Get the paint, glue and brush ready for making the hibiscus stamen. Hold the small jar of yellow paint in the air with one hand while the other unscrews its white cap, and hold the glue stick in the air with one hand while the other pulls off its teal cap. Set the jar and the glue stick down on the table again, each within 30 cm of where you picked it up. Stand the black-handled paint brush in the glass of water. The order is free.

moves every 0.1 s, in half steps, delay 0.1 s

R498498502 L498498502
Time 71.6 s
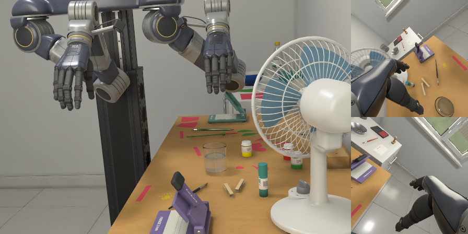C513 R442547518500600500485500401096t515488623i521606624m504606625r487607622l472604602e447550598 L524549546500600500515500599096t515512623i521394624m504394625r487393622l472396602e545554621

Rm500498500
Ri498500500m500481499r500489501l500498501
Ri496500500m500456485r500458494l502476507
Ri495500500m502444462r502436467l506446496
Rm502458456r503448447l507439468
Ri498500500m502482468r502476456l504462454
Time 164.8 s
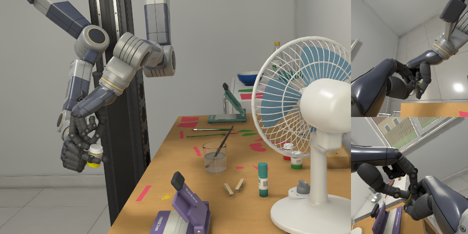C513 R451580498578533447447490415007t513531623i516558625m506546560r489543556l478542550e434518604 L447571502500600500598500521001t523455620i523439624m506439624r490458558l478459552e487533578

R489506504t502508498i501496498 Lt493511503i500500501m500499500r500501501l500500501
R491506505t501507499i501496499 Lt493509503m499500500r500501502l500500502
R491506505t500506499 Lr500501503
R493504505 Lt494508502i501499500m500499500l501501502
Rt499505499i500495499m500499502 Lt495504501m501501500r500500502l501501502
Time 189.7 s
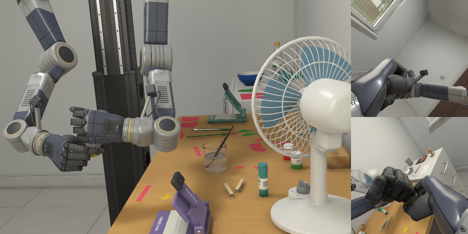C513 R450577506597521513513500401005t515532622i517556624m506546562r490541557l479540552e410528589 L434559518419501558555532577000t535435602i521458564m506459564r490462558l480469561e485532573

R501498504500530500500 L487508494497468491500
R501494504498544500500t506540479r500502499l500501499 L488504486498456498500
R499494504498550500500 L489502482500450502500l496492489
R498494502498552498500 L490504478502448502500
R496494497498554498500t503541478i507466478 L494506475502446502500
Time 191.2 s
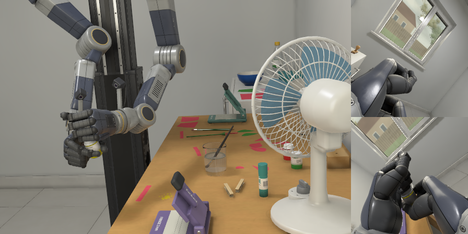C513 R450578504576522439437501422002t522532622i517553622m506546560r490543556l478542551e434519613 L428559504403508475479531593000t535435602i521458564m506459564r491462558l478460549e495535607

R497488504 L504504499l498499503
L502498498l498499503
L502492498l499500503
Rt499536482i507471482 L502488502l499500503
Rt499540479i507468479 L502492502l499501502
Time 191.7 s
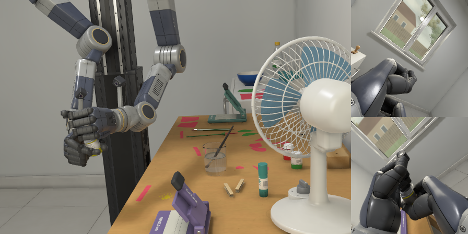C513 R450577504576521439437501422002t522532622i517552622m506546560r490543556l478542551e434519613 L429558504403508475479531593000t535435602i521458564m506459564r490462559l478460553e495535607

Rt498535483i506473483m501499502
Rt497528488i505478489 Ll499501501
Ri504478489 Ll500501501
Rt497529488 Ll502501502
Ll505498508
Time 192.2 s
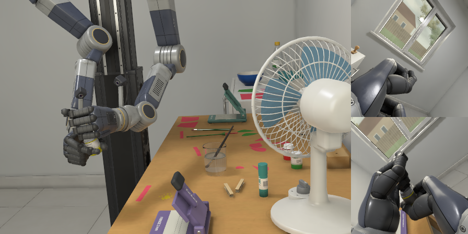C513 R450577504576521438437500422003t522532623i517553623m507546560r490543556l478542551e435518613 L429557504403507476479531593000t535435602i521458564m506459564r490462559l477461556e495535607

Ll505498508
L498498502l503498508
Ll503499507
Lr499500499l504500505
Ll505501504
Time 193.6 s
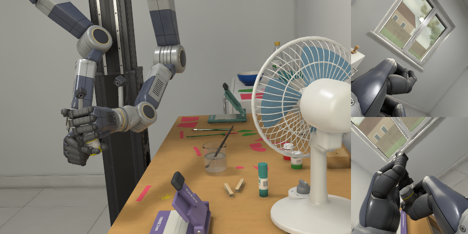C513 R450577504576521438437500422003t521532623i517552623m507546560r490543556l478542551e435518613 L429557504403506476479531593000t535435602i521458564m506459564r491462560l482465576e495535607

R497498504496488501500t500530487 L496486510498514502500l506496506
R497496504492476501500 L497492520494526501500l506496506
R495496503490470500500 L496496524494534501500l505495506
R495496505489470502500 L498496524495536503500l505495507
R495496505489470502500 L500496524495536503500l504494507
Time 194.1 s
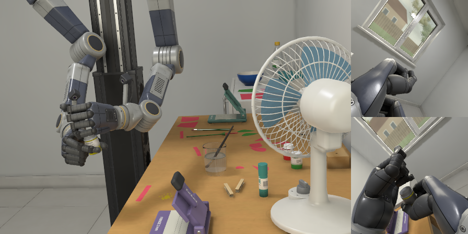C513 R450576505584518449449496414003t521532623i517552623m507546560r490543556l478542551e427524613 L428555507400505492494534594000t535435602i521458564m506459564r490462558l483466585e493536605

R497496506489470502500 L502496525494536501500l503494506
R497496506490470500500 L504496525494536501500l503494504
R497496506490470500500 L504498523494536501500l504494503
R497496506489472502500 L504498523493536503500l504494502
R497496506489472502500t500532486i504477487 L507496521493536503500l504494502
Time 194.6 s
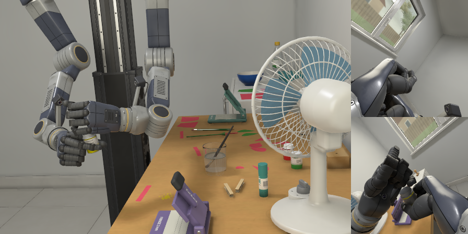C513 R450575506595516473476486404003t521532623i517552623m507546560r490543556l478542551e415530607 L429554515403503525525538589000t535435602i521458564m506459564r490462558l483465591e486536595

R497496506489470502500t500530487i504479488 L509496522494536501500l504494502
R497494506489470502500 L509496520494536501500l504494503
R497494504490470500500t499532486i504477488 L509496520494536501500l504494503
R497494504490472500500t499532486 L509498518494534501500l504494502
R495496503494482501500 L506498511496522501500l504494502
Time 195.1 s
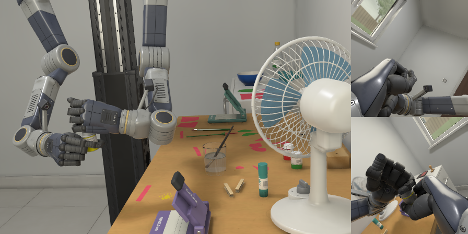C513 R449575508599516499503477403003t522532623i517552622m507546560r490543556l478542551e409530594 L432554521417504556552543574000t535435602i521458564m506459564r490462558l483466591e483533580

R497498504498492502500 Ll504494502
Rt499530487i504479489 L499498506500502500500l503494502
Ll503494502
Ll504494502
Ll504494502
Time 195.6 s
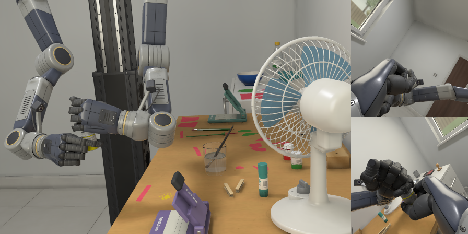C513 R449574509598517507512474404003t522532623i517552622m507546560r490543556l478542551e407529589 L433553523423504564558545568000t535435602i521458564m506459564r490462558l483465591e484532575

Ll504494502
R500498500 Ll504494502
R500498500 L500498502l504494503
Ll504494503
Ll504494502
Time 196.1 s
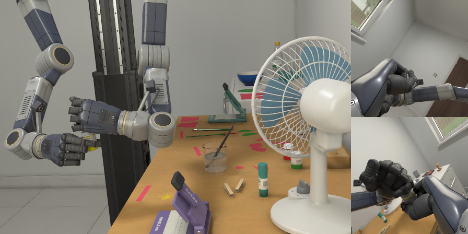C513 R449575509598517507511474404003t522532623i517552622m507546560r490543556l478542551e407529588 L433554523423504564558545568000t535435602i521458564m506459564r490462558l483466591e484532575

Ll504494502
L500502502l504494502
L502510502l503494502
L502514500l504494502
L502514500l504494502
L502512502l504494502
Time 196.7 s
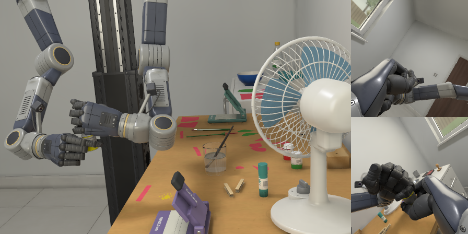C513 R449575509598517507511474404003t522532623i517552622m507546560r490543556l478542551e407529588 L434556523423504564558545568000t535435602i521458564m506459564r490462558l483466591e484531573

L499510506l502491504
Rt500534484i505475486 L499508506l502492504
Rt500538481i506472483 Ll502492503
Rt501541477i507469479 Ll502491503
Ll502491503
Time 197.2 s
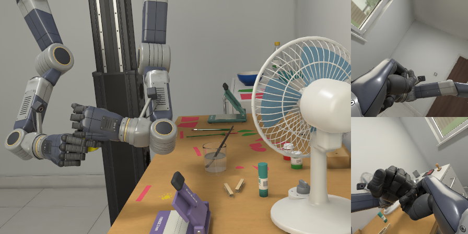C513 R449575509598517507511474404002t522532623i517552622m507546560r490543556l478542551e407529588 L434558523423504564558545567000t535435602i521458564m506459564r490462559l482464592e484531571

Ri507470480 Ll504492503
Ll506509475
Ll501508459
Ll501505466
Ll499497482
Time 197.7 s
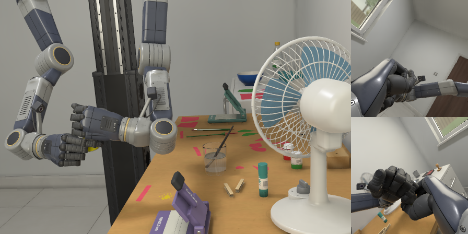C513 R449575509598517507511474404002t522532622i517552622m507546560r490543556l478542551e407529588 L434558523423505564559545567000t535435602i521458564m506459564r490462559l479466573e484531571

Ll499496487
Ll499496486
Ll498495486
Ll498494486
Ll497493487
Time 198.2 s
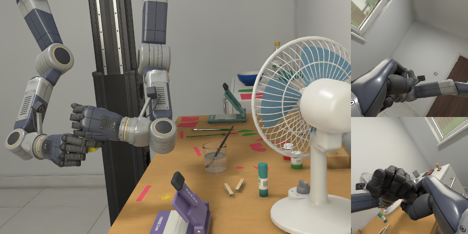C513 R449575508598517507511474404001t523533622i517552622m507546559r490543556l478542551e407529588 L434558523423505564559545567000t535435602i521458564m506459564r490462558l480466564e484531572

R495494503500502500500 L500502502502498500500l497492485
R495492503500504500500 L500504500502494500500l497492486
R497490504500508498500 L498506500502490502500l497492484
R497490504500514498500 L496508497502484502500l496492485
R495488503500514498500 L498508498502484502500
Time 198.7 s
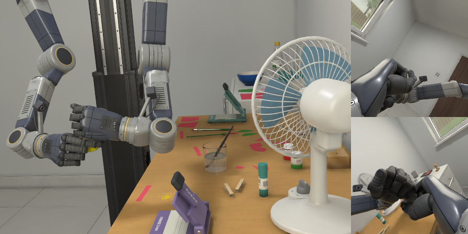C513 R449575508598518503508475403001t523533622i517552622m507546560r490543556l478542551e408529591 L433558523421506561556546569000t535435602i521458564m506459564r490462558l481466563e484532573

R495488503498508498500 Ll495492485
hold
Ll494492485
Lr499500501
R496490501498510500500t499539479i508468478 L501506496504490503500r500500501l493492485
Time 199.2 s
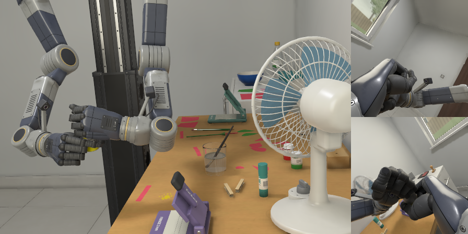C513 R449575508599517498502476403002t523533622i517552622m507546560r490543556l478542551e409530595 L432558522418507556552547571000t535435602i521458564m506459564r491462558l482467561e484533577

R497488504500528498500e504510561 L495508491501472504500
R497488506502540498500e506512582 L494508489501458506500
R495486505502544498500 L494508487501452506500
R494484501501548496500 L492510485501452508500l492490487
R494488501500544498500 L495512483501456508500r501500500
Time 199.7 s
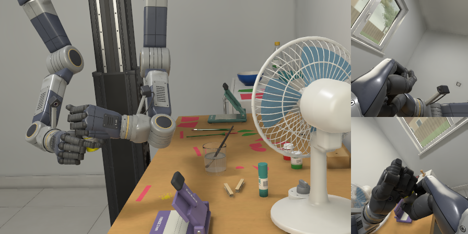C513 R449575508596517476480479404002t523533622i517552622m507547561r490543556l478542551e411531608 L429558519407508535534550580000t535435602i521458564m506459564r491463559l482470557e484535588

R498490502500528500500 L500514486503472507500l492490493
hold
Lr501500500l491491496
L505510495505498505500l492493497
Ll493493498
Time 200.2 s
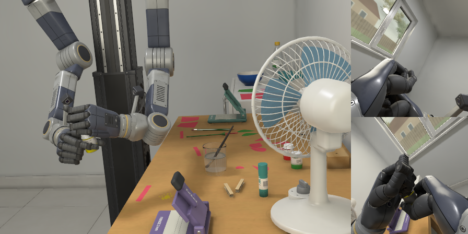C513 R448575506589517458461482410002t524533622i517553622m507546560r490543556l478542551e417530613 L428558517401507516517552584000t535435602i521458564m506459564r492462559l480466551e487536597

Ll493492498
R501484506496508501500 L505512495503494507500
R501484506498526500500 L500512486499474508500l493492498
R501484506500538500500 L499512480497460508500l494492499
R502484511500528500500 L503514484501472508500l494493500
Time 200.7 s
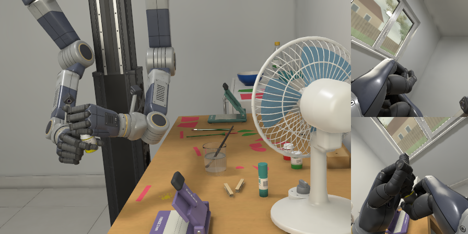C513 R448575506586517451454483413002t524533622i517553622m507546561r490543556l478542551e420528615 L427558516400507507509553584000t535435602i521458564m506459564r493462559l478464551e489536600

Lr500500499l495493501
hold
Ll495495501
R501484508 L505510493r500500499l495496502
R501488506 L504504499l495496503
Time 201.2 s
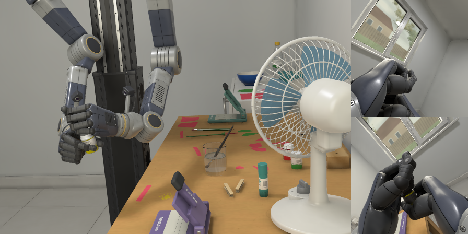C513 R448575506580518442444486418002t524534622i517554622m507546561r490543556l478542551e426525615 L427558514400506494498553585000t535435602i521458564m506459564r493462559l477461550e492536603

R501492506 L504496503l496496503
R501494506 L502490500l497495503
L502482498r500501499l498496503
L503474496l498497504
L503468496497502504500l499499503
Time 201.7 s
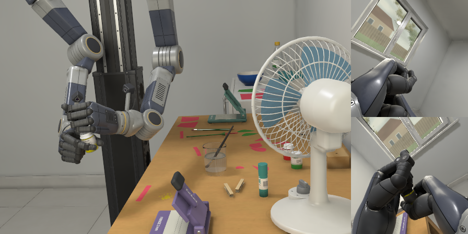C513 R448575505580517442444484419000t525534622i517553622m507546560r490543556l478542551e426524615 L427556515400505494497552585000t535435602i521458564m506459564r492462559l474459553e494535605

R501502508 L503476496r499500500l499499503
Rt495535483i506471483 Ll502503500
R498500502498502502500t493528488i504477488 Ll504504499
Rt493526489i504479489 Lr499500500
Rt494527489i504478489 Lr499500500l503502498
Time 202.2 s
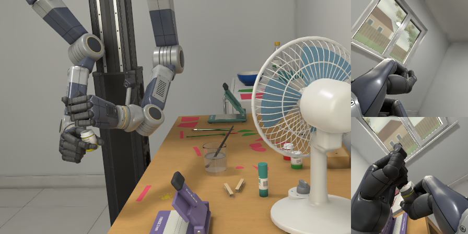C513 R448575506579517441443483419001t525533622i517552622m507546560r490543556l478542551e427524615 L428552514400504494497553585000t535435602i521458564m506459564r491462558l475460556e494535605

R500498502t496528488 Li500501501l502501499
Lt499507507i500506515m500500501
Lt498526518i500498543m500499503r500500502
Lt490552523i499466559m501499506r500499503l500500502
Lt485562515i497438547m501498508r500498506l501499503
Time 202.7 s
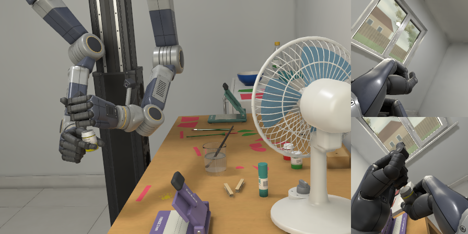C513 R448575506579517441443482420002t522533623i517553622m507546560r490543556l478542551e427524615 L428552514400504494497553585000t535444610i520464579m506459565r490462559l478462555e494535605

Lt486552504i496438518m500498507l501500502
Lt488530497i495464499r500498504l501499503
Lt493513497i497486497m500499502r500500502l500500501
Rt498529488 Lr500499502l500500501
Ll500499501
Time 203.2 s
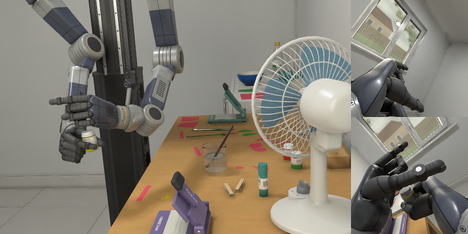C513 R448575506579517441443482420002t522533623i517553622m507546560r490543556l478542551e427524615 L428552514400504494497553585069t516510624i515395624m506457574r491460565l479462558e494535605

R500498502500498500500 L502498502502500500500t500495501i500504501
R498500500498492502500 L511498496509504497500t500489501i500512501
R498500500497488504500 L522496488517508493500t500485501i500512501
R496500497497486504500 L529496483522510490500t500487500i500509499
R498498498497486504500 L534498481524512488500t500488500i500509499
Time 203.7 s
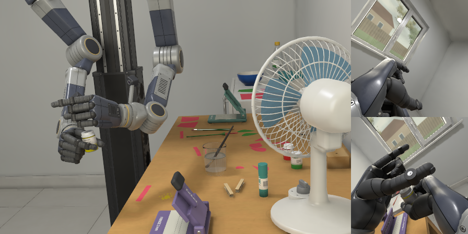C513 R448575505582518446449480416002t523533623i517553622m507546560r490543556l478542551e423526614 L431552512400507499502545589052t515499624i515408626m506457574r491459567l479461559e493535605

R498500498497486506500 L536500482527514486500t500487500i500511500
R498500498497486506500 L536504482525516486500t500487500i500513500
R498500498497486504500 L535512486521518485500t500494500i500506500r500500499
R498500500497486504500 L535518488517520483500t501480497i502520497m500500497r499500497l500500498
R498500500497484504500 L532522489515522482500t500499500i500503500m500499500r499500500l500500501
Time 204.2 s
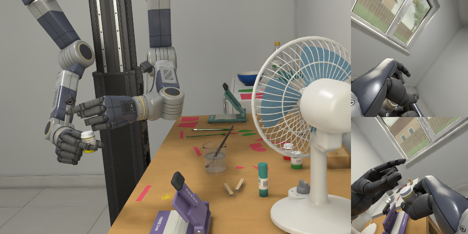C513 R448575505587520455460477411002t523532623i517553622m507546560r490543556l478542551e418529612 L440554508403518514518525595029t515483624i515422625m506457574r491459566l479461559e488536599

R498500500497486504500t499529487i504479489 L526524492515524482500t500501500i500502500m500500501l500500501
L511526496513522486500t500506501i499494501r500500501
R500498502500498502500 L498528500508520489500t500502500
L491528503506516491500
L489522502505512493500
